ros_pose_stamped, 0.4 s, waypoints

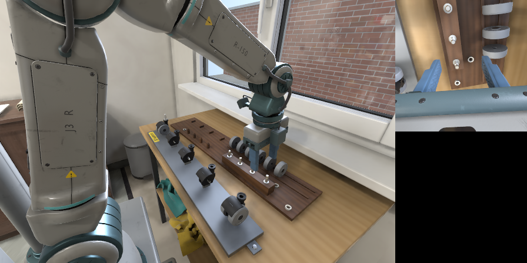R 493 23 100, 13 1 -99, 98 12 13, 64. Camera 161 -264 407, 37 80 -47, 90 -43 -3
pose: {position: {x: 0.4927, y: 0.0232, z: 0.0998}, orientation: {x: 0.662, y: 0.746, z: 0.047, w: 0.044}}
gripper: {position: 0.0638}

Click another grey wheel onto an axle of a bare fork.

pose: {position: {x: 0.5598, y: 0.0675, z: 0.0886}, orientation: {x: 0.654, y: 0.754, z: 0.052, w: 0.046}}
